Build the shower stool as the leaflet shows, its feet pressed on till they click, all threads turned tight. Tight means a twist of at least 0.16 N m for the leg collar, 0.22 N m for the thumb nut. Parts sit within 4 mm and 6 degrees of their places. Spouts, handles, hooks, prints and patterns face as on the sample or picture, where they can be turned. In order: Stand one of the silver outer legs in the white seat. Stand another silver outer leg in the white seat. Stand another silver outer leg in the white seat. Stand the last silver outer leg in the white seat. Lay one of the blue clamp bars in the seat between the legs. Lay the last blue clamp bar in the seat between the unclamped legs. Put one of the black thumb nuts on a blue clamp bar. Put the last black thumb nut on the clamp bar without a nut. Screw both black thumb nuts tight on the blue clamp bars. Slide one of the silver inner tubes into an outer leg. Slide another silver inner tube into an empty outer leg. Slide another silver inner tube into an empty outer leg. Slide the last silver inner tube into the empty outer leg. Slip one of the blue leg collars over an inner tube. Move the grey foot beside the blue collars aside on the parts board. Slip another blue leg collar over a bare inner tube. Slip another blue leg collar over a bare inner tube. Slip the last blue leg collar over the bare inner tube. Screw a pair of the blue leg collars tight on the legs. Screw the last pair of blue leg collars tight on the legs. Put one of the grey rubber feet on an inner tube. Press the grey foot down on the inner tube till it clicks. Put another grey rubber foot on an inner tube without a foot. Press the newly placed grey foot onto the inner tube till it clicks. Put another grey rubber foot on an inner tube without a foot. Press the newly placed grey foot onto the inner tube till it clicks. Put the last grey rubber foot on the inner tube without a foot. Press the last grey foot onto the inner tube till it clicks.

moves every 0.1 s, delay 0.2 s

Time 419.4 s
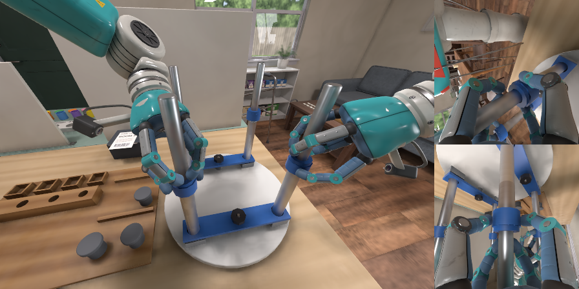C536 R535540298429566524433447448035t500465623i534500623m500513616r487500617e640490262 L490540283541566437416554501033t500533623i513500617m500487617r463500623e422460286 E492536

R500498500500476500500t500495500i508500500m500519505r480500505 L501499500500474500500t500505500i520500505m500480505r493500499
R501498499500475500500t500499500i505500500m500518504r482500504 L502499500500474500500t500502500i518500504m500482504r494500499
R500497497500474501500t500502500i499500500m500511502r489500502 L502498500500473500500i511500502m500489502r499500500
R499497497500474501500m500507501r494500501 L500498500500473500500i506500501m500494501r504500500
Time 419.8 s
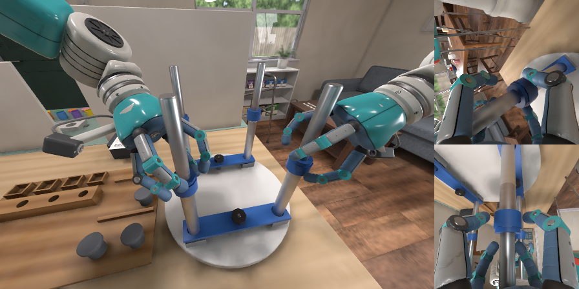C536 R535540298425566499454447429057t500459623i541500623m500529621r471500621e639481269 L491541284562566457421553469056t500540623i529500622m500471621r457500623e411457283 E492536

R499498497500473500500m500504501r496500501 L500498500500473500500i504500501m500496501
R500498498500473500500 L501499500500472499500r504500500
R501498498500474500500 L502499501500472499500
R501498498500474500500 L501498501500473500500
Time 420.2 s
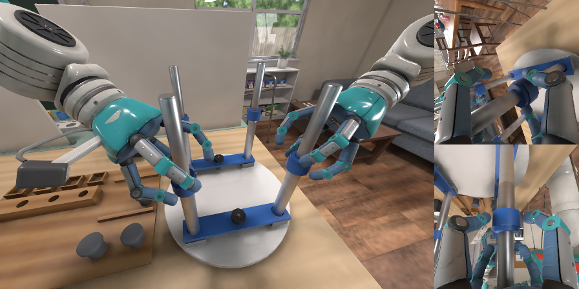C536 R535540296431566470485447417063t500461623i539500623m500538623r462500623e634486275 L491540285574566485440553440063t500539623i538500623m500462623r459500623e402455279 E492536

R501499499500474500500 L500498501500473500500
R501499499500474500500 L501499501500472500500
R500499499500474500500 L500499501500472499500
R501499499500475500500 L500499501500472499500e499522502
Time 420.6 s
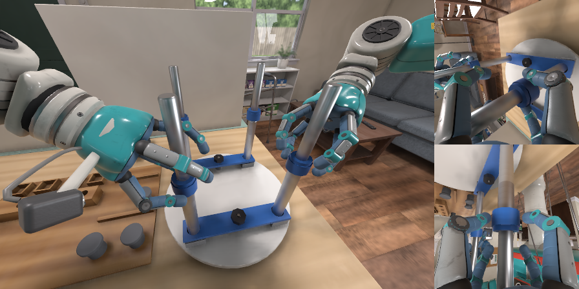C536 R536540295447565446518447417064t500461623i539500623m500538623r462500623e625490283 L491541286574566515469553421064t500539623i538500623m500462623r461500623e397458277 E492536

R501499498501475500500 L499499501500472500500
R501499498501474499500 L500498501500472500500
R501499499500474499500 L500499501500472500500
R501498500500474500500e472497517 L499499501500472500500e522528509
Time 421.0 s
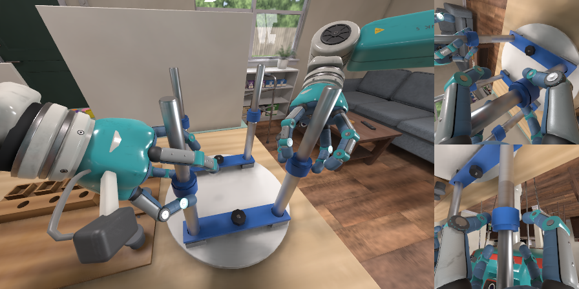C536 R537541294471566431548447430064t500461623i539500623m500538623r462500623e614492291 L491541287562566543503553415064t500539623i538500623m500462623r461500623e396468277 E492536

R501498500500475500500 L499499501500473500500
R501498499500483500500 L500498500501482500500
L500498499501492500500
hold
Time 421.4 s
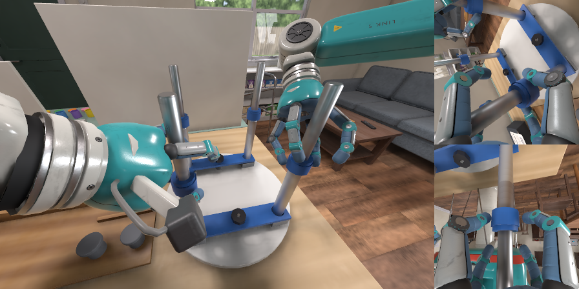C536 R538540294500565424571447453064t500461623i539500623m500538623r462500623e600490299 L490540288539566564536553423064t500539623i538500623m500462623r461500623e406481281 E492536

hold
R500500499t500502500i498500500m500498500r503500500 L499499500500501500500t500498500i497500500m500502500r502500500
R499500498500501500500t500511500i489500500m500489500r511500500 L499499499500502500500t500489500i489500500m500511500r511500500
R499499498500502500500t500503499i496500499m500496499r505500499 L499498499t500498500i496500499m500504499r504500500
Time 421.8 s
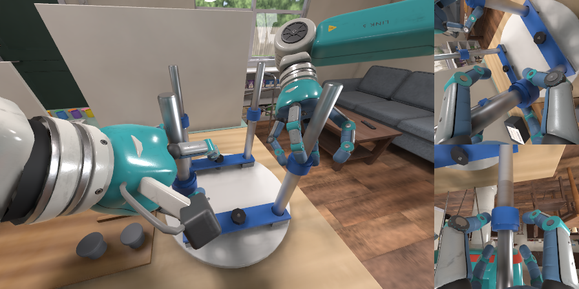C536 R538540294500566424571447454064t500461623i539500623m500538623r462500623e600490299 L490540288538566565537553424064t500539623i538500623m500462623r461500623e407482281 E492536

R500499498500504500500t500506499i490500498m500491498r510500498 L500498499501504501500t500494498i490500497m500510497r510500498
R500498498500512500500t500511496i484500495m500486495r514500495 L501498499501513501500t500490497i485500495m500515495r517500495e488483498
R500498499500521500500t500514496i481500494m500483494r517500494 L501499498500522500500t500486496i482500494m500518494r521500494
R500498499500525500500t500515495i479500493m500485494r515500494 L501498498500527500500m500513496r520500494
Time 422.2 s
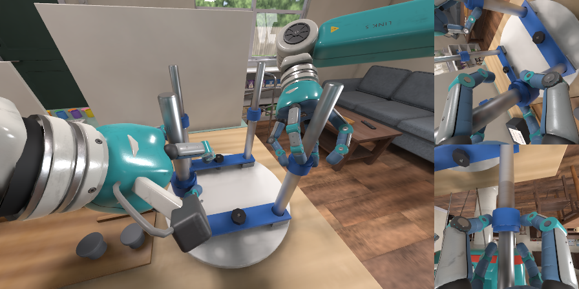C536 R538540294496566425568447450051t500465623i534500623m500530622r471500622e601490299 L490540288541566563533554422050t500534622i529500622m500471621r465500623e405480280 E492536

R499498498500526500500t500517495i478500493m500489497r510500497 L501497498501528500500t500484495i490500496m500510496r523500492e480471492
R499498498500526500500m500495499r505500499 L501497498501528500500i494500498m500506498
R499498499500526500500 L501498498501528500500i497500499m500503499
R499498499500526500500 L500498497500528500500
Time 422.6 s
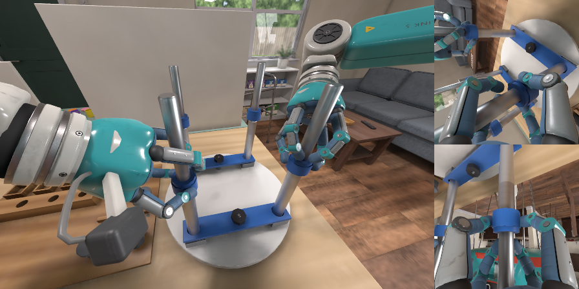C536 R536540294469566431546447429032t500467623i532500622m500513616r487500616e611490293 L491541287562566542501553415031t500532622i513500616m500487616r467500623e397470277 E492536

R499498499500526500500 L500498497500528501500
R499498499501526500500 L500498497500528501500
R499498499501526500500 L500498497500528500500
R499498499500526501500 L500498497500528500500
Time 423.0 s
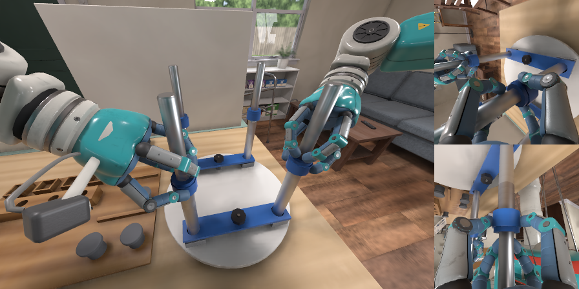C536 R535540295446566448515446417031t500468623i532500623m500512616r489500616e623489285 L491541286574566514467553422029t500531622i511500616m500489616r467500623e395460276 E492536

R500498499500526501500 L499498497500528501500
R500498499500525500500 L499498497500528501500e518496508
R499499500500526499500 L498498497500528500500
R499499500500526500500 L498498497500527500500
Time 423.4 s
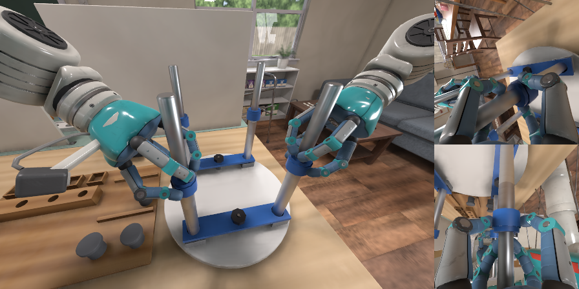C536 R535540296430566472483447417031t500467623i532500623m500512616r489500616e632486277 L491541285573566483438553442029t500531622i511500616m500489616r467500623e401455278 E492536

R500499500501526500500 L499498497500527501500
R501499500501524500500 L499498497500526501500
R500499500500522500500e507503489 L498498497500524500500
R500499500499523500500e507523482 L498498497500524500500
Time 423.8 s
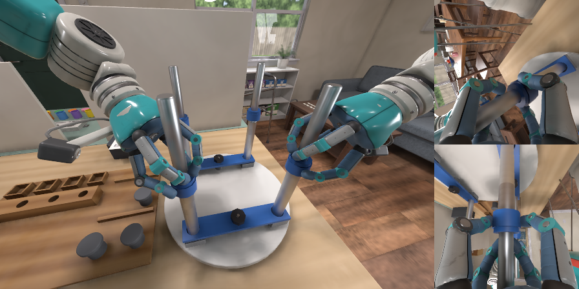C536 R535541297425566500453447429031t500468623i532500623m500512616r489500616e637480271 L491541284560566455421553471029t500531622i511500616m500489616r466500623e410456282 E492536

R500499499500525500500e506540475 L498499497500526501500
R500498500501520500500 L499498497499520501500
L499498497
R500499500500503500500 L499498498500502500500
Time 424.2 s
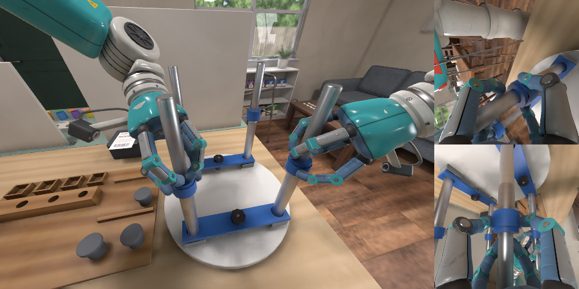C536 R535541298429566525433447448031t500467623i532500623m500512616r489500616e640488264 L490541283541566437415553501029t500531622i511500616m500489616r466500623e420459285 E492536

hold
hold
hold
Rt500510497i486500496 Lt500492497r515500496
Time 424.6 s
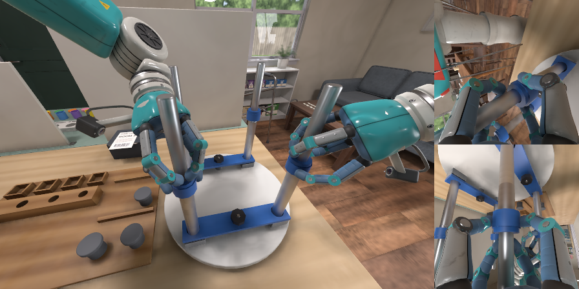C536 R535541298430566528431446452031t500468623i532500623m500512616r489500616e640492261 L490541283538566435416554505029t500531622i511500616m500489616r466500623e423460286 E492536

R500498500500499500500t500502500i498500500 L499498498499498501500t500499500r503500500
R500498500500498500500t500499500i501500500m500501500r499500500 L499499498500497501500t500501500i501500500m500499500r499500500
R500499499500496500500t500498500i502500500m500503501r497500501 L499499498500496500500t500502500i503500501m500497501r498500500
R500500498500488499500t500497500i502500500m500504501r496500501 L499499498500487500500t500503500i504500501m500496501r497500500
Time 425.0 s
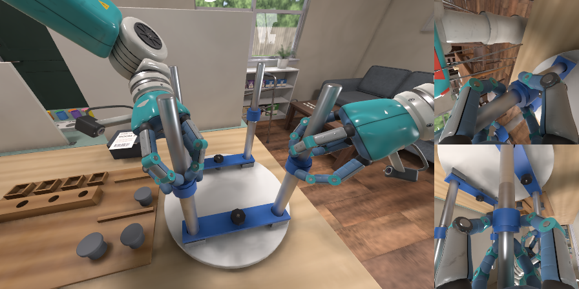C536 R535540298429565527432446451033t500466623i534500623m500512616r488500616e640491262 L490541283539566436415553504030t500532623i511500616m500489616r464500623e423459286 E492536

R500500498500479499500t500494500i505500500m500511503r489500503 L500499499499477500500t500506500i511500503m500489503r495500500
R500499499500476500500t500493500i506500500m500518505r481500505 L500499500499474500500t500506500i519500505m500481505r493500500
R500498499500476500500i504500500m500519505r480500505 L500499500500474500500t500503500i520500505m500481505
R500498498500476500500t500500499i501500500m500515504r484500503 L501499500500474500500i516500504m500485504
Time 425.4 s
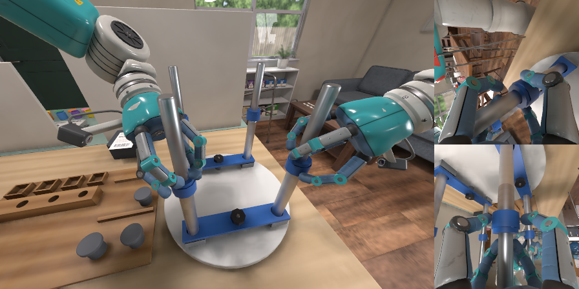C536 R535541297426566512443447437044t500461623i537500623m500519618r482500618e640485266 L490541283552565445417553485041t500537623i518500618m500482618r460500623e417458284 E492536

R500498497500474501500t500503500m500509502 L502498500500473500500i510500502m500490502r501500500
R499497498500473501500m500505501r495500501 L501498500500472500500r505500500
R499497498500473501500m500503500 L501498500500472500500i503500501
R500498498500474500500m500502500 L501499500500473499500
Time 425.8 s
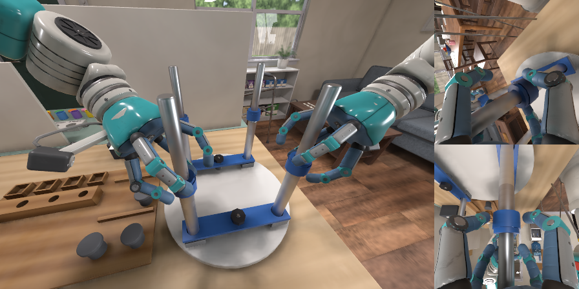C536 R535541297426566484469447421062t500460623i539500623m500536623r464500622e636483272 L491541284569566470429553454061t500539623i536500623m500464623r457500623e407456281 E492536

R501498498500474500500r499500500 L501499501501473499500
R500498498500474500500 L501498501501473500500m500499501
R500499498500474500500r499500500 L501498501500472500500
R501499498500474500500 L500499501500472500500
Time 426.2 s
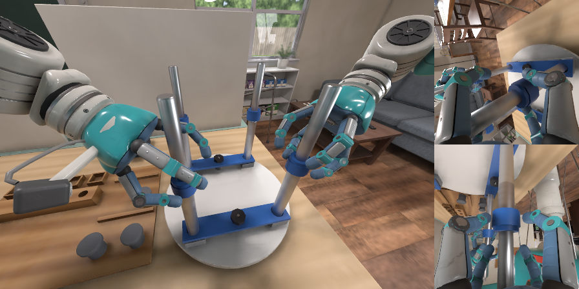C536 R535540296438565457502447416063t500461623i539500623m500538623r462500623e630488279 L491541286575566500453553429063t500539623i538500623m500462623r461500623e399456277 E492536

R501499499500474500500 L500499501500472500500e495521499
R501499499501475499500 L500498501500473499500
R502499499501475499500 L500498501500473499500e506525503
R502498499500474500500 L499499501500472500500
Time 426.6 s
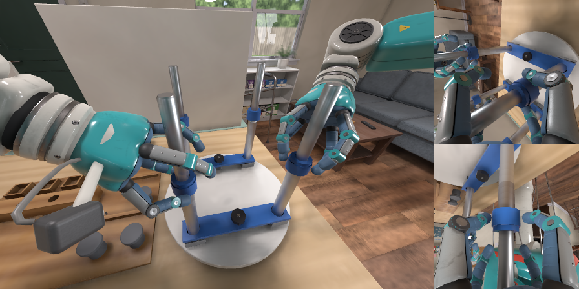C536 R536540295458565437534447422063t500461623i539500623m500538623r462500623e619490288 L491540287569566530485553416064t500539623i538500623m500461624r461500623e395462276 E492536

R501499499500474500500 L500499501500472500500e518528508
R501499499500474500500 L500499501500472500500
R501498499500475500500 L499499501500473500500e526528508
R500499499500483499500 L499499500500481500500
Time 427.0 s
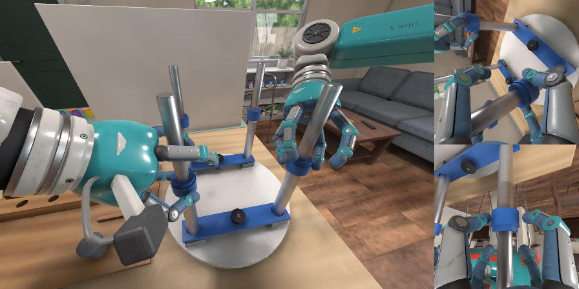C536 R537540294489566425563447444063t500461623i539500623m500538623r461500623e605491297 L490540288549566557524553419064t500539623i538500623m500461624r461500623e401477279 E492536

R500499499 L499498499501492500500
hold
L500499499
Rt500503500i498500500m500498500r502500500 Lt500498501i497500500m500503500r503500500
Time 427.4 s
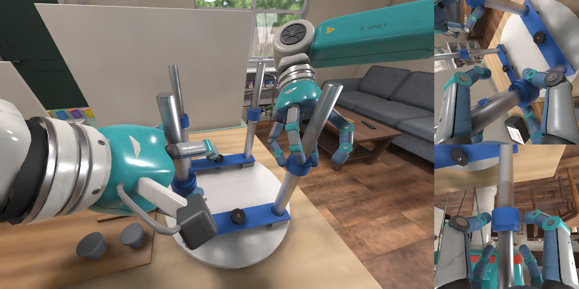C536 R538540294501566424571446454063t500461623i539500623m500538623r461500623e599491299 L489540288538566565537553424064t500539623i538500623m500461624r461500623e406482280 E492536

Rt500511500i489500500m500489500r511500500 Lt500490501i489500500m500511500r511500500
R500499498500501501500t500503499i495500499m500495499r505500499 L499499499500501500500t500497500i495500499m500506499r505500499
R500499498500502501500t500507498i490500498m500490498r510500498 L500499499500502500500t500494498i489500497m500511497r512500497
R500498498500502500500t500512496i485500495m500485495r515500495 L501498499500503500500t500490496i484500494m500516494r519500494
R500498498500510500500t500514495i483500494m500484494r517500494 L501498499501511500500t500487495i483500493m500517493r521500493
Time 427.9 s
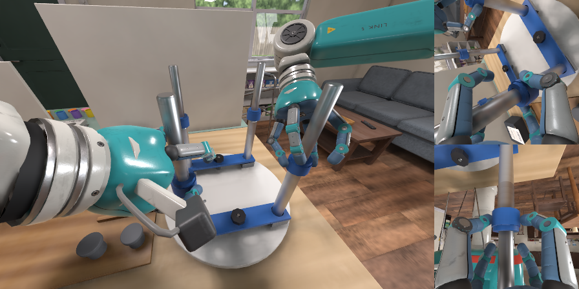C536 R538540294500566425570447453053t500465624i534500623m500532623r468500623e600491299 L489541288539566565537553424052t500534624i532500623m500468623r464500624e406482280 E492536

R499498498500519500500t500516495i481500494m500486495r515500495 L501498498501521500500t500484495i484500494m500516494r524500492e481478494
R499498498500525500500t500517495i479500494m500490497r510500497 L501497498501526501500t500484495i491500497m500509497r524500492
R500498499500526500500i479500493m500495499r505500499 L501497498500528501500i496500500
R499498499500526500500 L501497498500528500500m500501501e485472493
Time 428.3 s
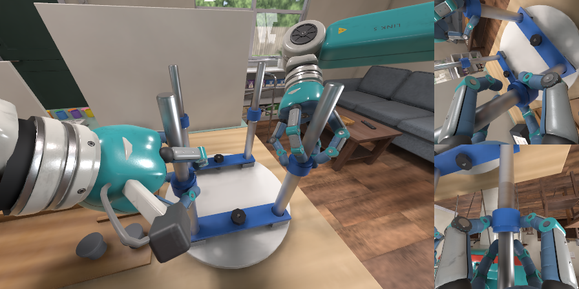C536 R537541294488566425563447443036t500467622i531500622m500517617r484500618e605491296 L490541288549566558524553419034t500532622i515500617m500485617r467500623e401477279 E492536

R499498498500526500500 L500497498501528500500
R499497498500526500500 L500497497501528500500
R499498499500526500500 L500497497500528500500
R499498499501526500500 L500498497500528501500
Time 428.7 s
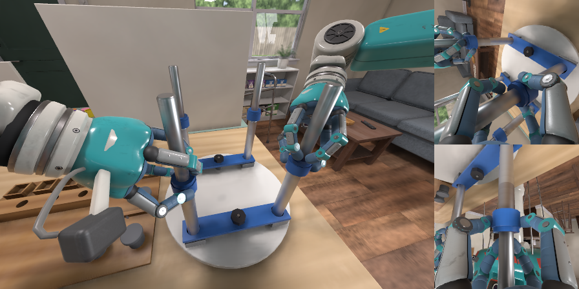C536 R536541294461566435537446424031t500467623i531500622m500512616r488500617e616491290 L490541287567566534490553416029t500531622i511500616m500489617r467500623e394466276 E492536

R499498499501526500500 L500498497500528501500
R499498499500526501500 L500498497500528501500
R499498499500526501500 L499498497500528500500
R499498499500526500500 L499498497500528500500e516495507
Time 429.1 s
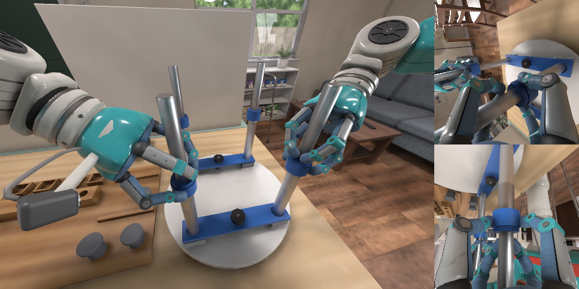C536 R535541295440566455505447415031t500467623i531500622m500512616r488500616e627489281 L491541286575566504457553427029t500531623i511500617m500489617r467500623e397457277 E492536

R499499500500526500500 L499498497500527501500
R500499500500526500500 L498498497500527501500
R500499500500526500500 L498498497500528500500
R500499500500525500500 L498498497500527500500
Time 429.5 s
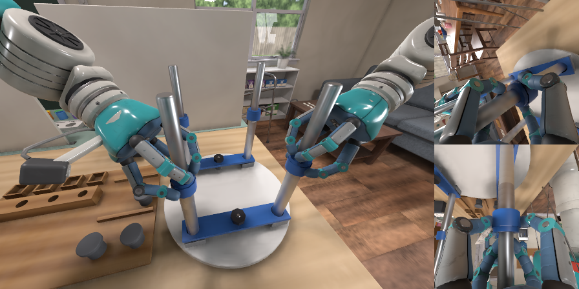C536 R535541296427566481473447420031t500467623i531500622m500512616r488500616e635485273 L491541285570566473431553450029t500531622i511500617m500489617r466500623e405455280 E492536

R500499500500524500500e508498489 L498498497500525501500
R499499499500523500500e507519483 L498498497499524501500
R499499499500525500500e505537477 L498498497499526501500
R500499500500521500500 L498498497500521501500
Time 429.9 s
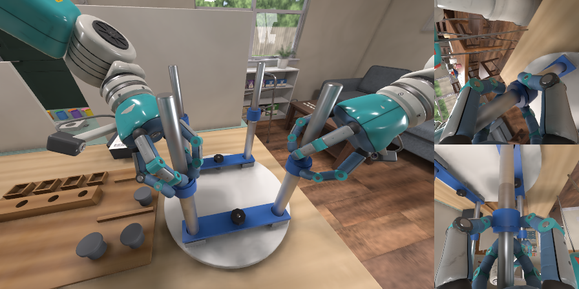C536 R535541297426566511444447437031t500467623i531500622m500512616r488500616e640484266 L490541284552566446417554485028t500530622i511500617m500489617r466500623e417458284 E492536

R500498500500511500500 L498498497500510501500
hold
R500498500500501500500 L498498497499500500500
hold
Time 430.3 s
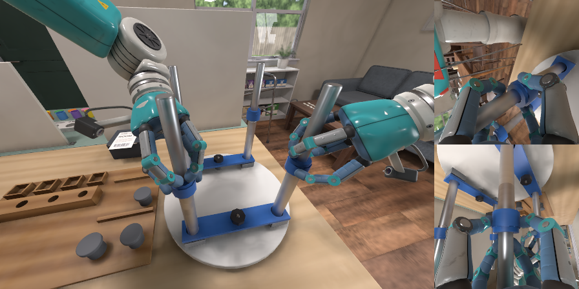C536 R535541298430566528431447451031t500467623i531500622m500512616r488500616e640492262 L489541283538566435415553504028t500531622i511500617m500489617r466500623e423459286 E492536

hold
hold
L500499499500500500500
hold
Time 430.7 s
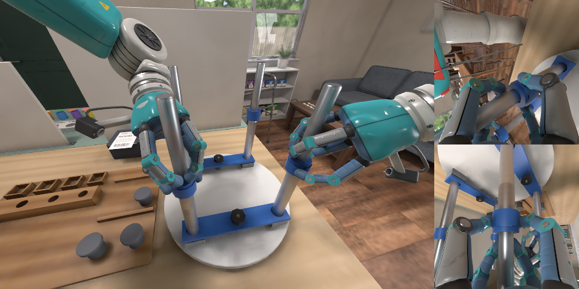C536 R535541298430566528431446452031t500468623i531500622m500512616r488500617e640493261 L489541283538566435416554505028t500530622i511500617m500489617r466500623e423459286 E492536

Lt500487496r525499491
hold
Rt500513496i483499494 Lt500489497r520499494
Rt500505499i493500499 L499498498t500496499r508500498
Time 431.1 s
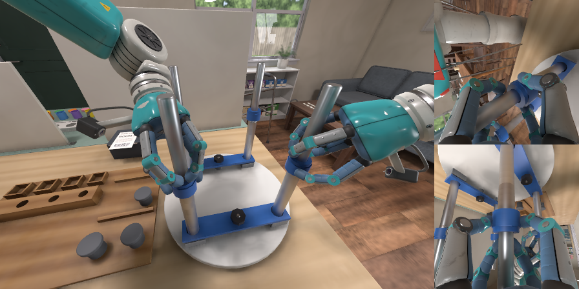C536 R535541298430566528431446452031t500468623i531500622m500512616r488500617e640493261 L490541284538566435416554505028t500531623i511500617m500489617r466500623e424459286 E492536

R500499500501499500500t500499500i501500500m500501500r499500500 L499498497500498501500t500500499i501500500m500499500r499500500
R500499500501498500500t500498500i502500500m500502500r498500500 Lt500502500i502500500m500498500r498500500
R500499499500497499500t500497500i502500500m500504501r496500501 L499499498499497500500t500503500i504500501m500496501r498500500
R500500498500489499500t500497500i503500500m500505501r495500501 L499499499500489500500t500504500i505500501m500495501r498500500
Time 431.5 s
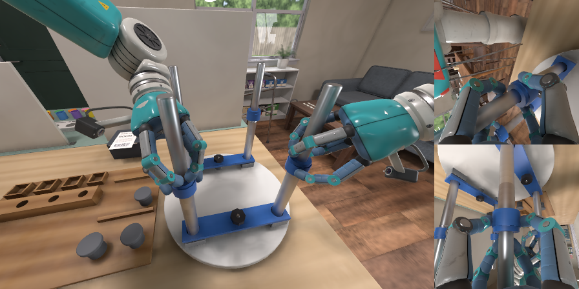C536 R535540298430565528431446451032t500466623i533500623m500512616r488500617e640493261 L490541283539566436416553504030t500532623i511500617m500489617r465500623e423459286 E492536

R500500498500480500500t500493500i508500500m500517504r482500504 L500499500500479500500t500507500i518500504m500481504r494500499
R500499499500476500500i508500500m500520505r480500505 L500499500500474500500t500504500i520500505m500480505r493500499
R500498499500476500500t500498500i505500501m500518505r482500505 L500499500500474500500i518500504m500482504
R500498498500475500500t500502500i499500501m500512503r488500503 L501499500500474500500i512500502m500489502r501500500
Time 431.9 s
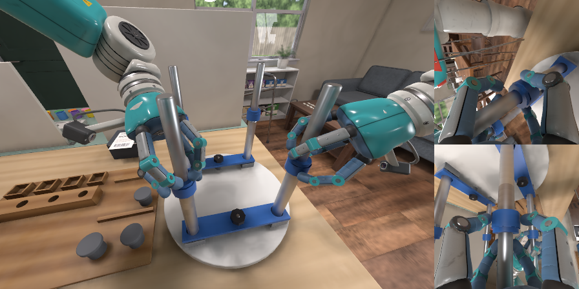C536 R535541297426566516440447441043t500462623i536500623m500519618r482500618e640486265 L490541283549566442416553490041t500536623i518500618m500482618r461500623e418457285 E492536

R500498497500474500500i498500500 L502498500500473500500i507500501m500493501r505500500
R499498497500473500500 L501498500500472500500i504500501
R499497498500473501500m500502500r498500500 L500498500500473499500
R500497498500474501500 L501499500500473499500
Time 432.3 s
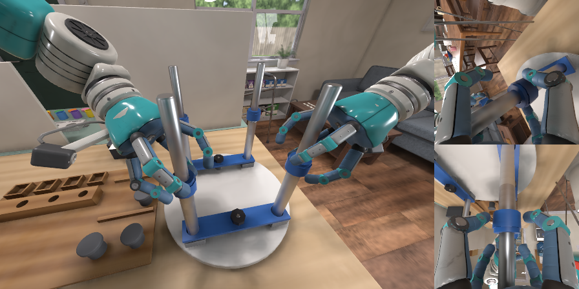C536 R535541297426566489464447423062t500461623i540500623m500537623r463500623e637483272 L490541284567566466426553458061t500539623i536500622m500464623r458500623e407455281 E492536

R501498498500474500500 L501499501500472500500
R501499498500474500500 L501498501500472500500
R501499498500474500500 L501498501500473500500
R501499498500474499500 L500499501500473500500
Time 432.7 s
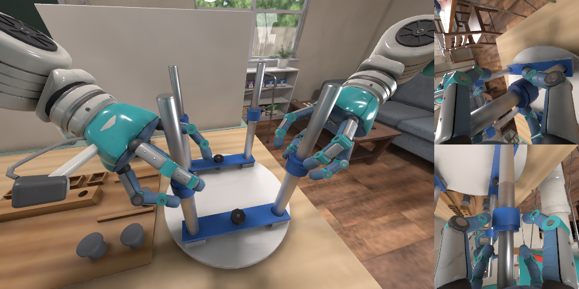C536 R535541296435566461497447415064t500461623i539500623m500538623r462500623e630488279 L491541285575566495449553432063t500539623i538500623m500462623r461500623e399456277 E492536

R501499499500474499500 L500499501501472499500
R501499499500474500500 L500499501501472499500e498526501
R500498499500475500500 L500498501500472500500
R501499499500475499500 L501498501500472500500
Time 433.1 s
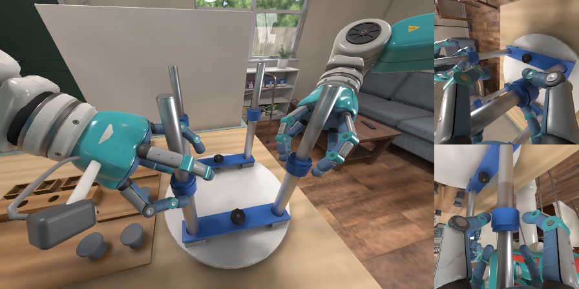C536 R536541295455566440529447420064t500461623i539500623m500538623r462500623e619491288 L491541286571566526480553418063t500539623i538500623m500462623r461500623e394464275 E492536

R501499499501474499500 L499499501500472500500
R501499499500474500500 L498499501500472500500e519531507
R501498499500475500500 L499499501500473500500
R501499499500482500500 L500499500500481500500
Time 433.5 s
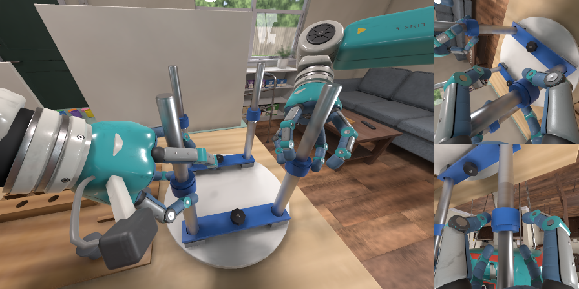C536 R537541294481566427556447437064t500461623i539500623m500538623r462500623e607492295 L490541287555566552515553417063t500539623i538500623m500462623r461500623e397476277 E492536

L499499500501491500500
Le504499502
hold
hold
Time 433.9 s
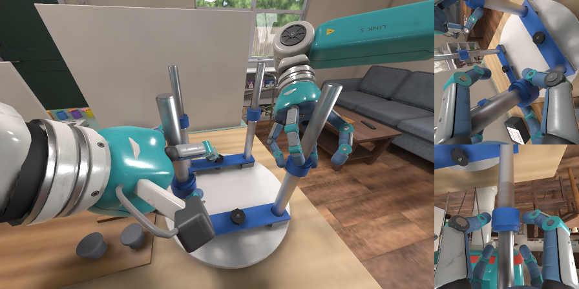C536 R537541294500565424571447454064t500461623i539500623m500538623r462500623e599492299 L489541288538566565537553424063t500539623i538500623m500462623r461500623e405485279 E492536

Rt500502500i498500500m500499500r502500500 L500499500500501500500t500499500i499500500m500501500r501500500
R500498499500501500500t500510500i490500500m500490500r510500500 L500499500500502500500t500490500i490500500m500510500r510500500
R500498499500502500500t500503500i496500500m500496500r504500500 Lt500498500i496500500m500503500r504500500
R500499499500504500500t500507498i490500498m500490498r510500498 L501498499500503500500t500493499i489500498m500511498r511500498
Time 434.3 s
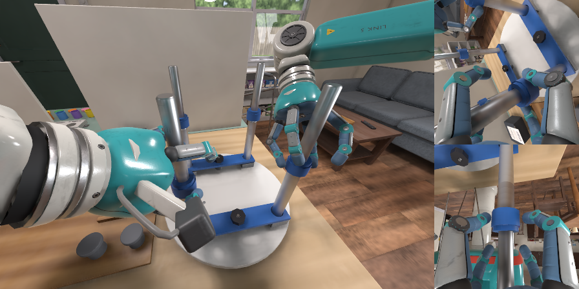C536 R537541294500566425571447454063t500461623i539500623m500538623r462500623e599492299 L489541288539566565537553424063t500538623i538500623m500462623r461500623e405484280 E492536

R500499498500512500500t500512496i484500495m500485495r515500495 L501498499500513500500t500489497i484500495m500516495r518500495
R500498498501520500500t500515495i480500493m500482493r518500493 L501498498501523500500t500485495i481500493m500519493r522500493
R500498499501525500500i482500494m500487495r513500495 L501498498501527501500t500487496i487500495m500513495e477473492
R500498499500526500500t500517495i478500493m500490497r510500497 L501498498501528501500t500484495i490500497m500510497r524500492e483468494
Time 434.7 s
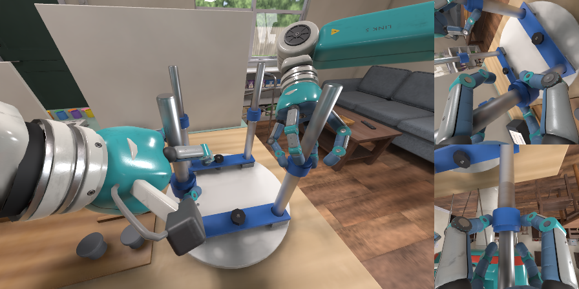C536 R537541294493566425566446448048t500466623i533500623m500527621r473500621e602492297 L490541288544566561530553421046t500533623i527500621m500473621r466500623e402481279 E492536

R500498499500526500500m500495499r505500499 L501497498500528500500i495500499m500505499
R500498499500526500500m500497500 L501497498500528500500
R500497499500527500500 L501498498501528500500
R499498499500527501500 L500498497501528501500
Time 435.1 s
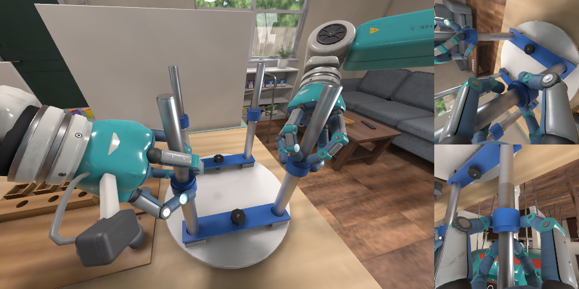C536 R536541294467566433543447427033t500467623i532500622m500513616r487500616e614492291 L490542287565566539496553415031t500532623i512500616m500488616r467500623e394469276 E492536

R499498499500526501500 L500498497500528501500
R500498499500526500500 L500498497500528500500
R499498499500526500500 L499498497500528500500
R499498499500526500500 L500498497500528501500
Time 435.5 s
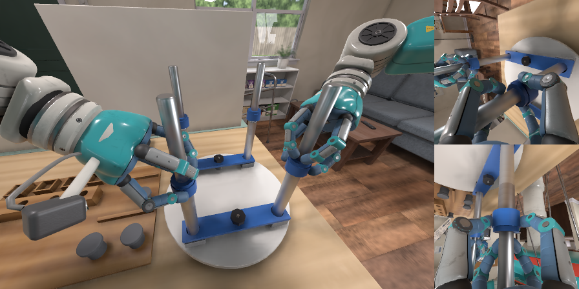C536 R535541295441566453508447416032t500467623i532500623m500512616r488500616e628489280 L491542286575566506459553426029t500531623i511500616m500489616r467500623e397458277 E492536

R500498499500526500500 L499498497500527501500e519494508
R500499499500526500500 L498498497500527501500
R500499500500526500500 L498498497500528500500
R500499500500526500500 L498498497500528500500
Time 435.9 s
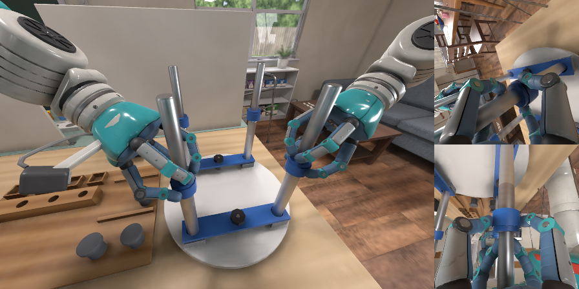C536 R535541296429566476479447418032t500467623i532500623m500512616r488500616e634486274 L491541285572566479436553445029t500531623i511500616m500489616r467500623e403455279 E492536

R500499500500525500500 L498498497500526501500
R500499499500523500500e507501489 L498499497500524501500
R499499499500523500500e505523483 L498499497499525501500
R499499499500525500500 L498498497499526501500
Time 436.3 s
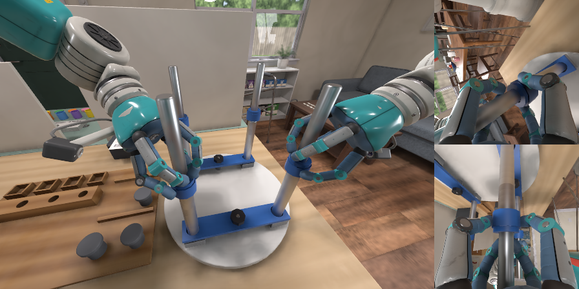C536 R535541297425566504450447431031t500467623i532500623m500512616r488500616e638481269 L490541284559566453419554475029t500531623i511500616m500489616r466500623e413456283 E492536

R500498500500519500500 L498498497500519501500
R500498501500510500500 L499498498500508500500
hold
hold
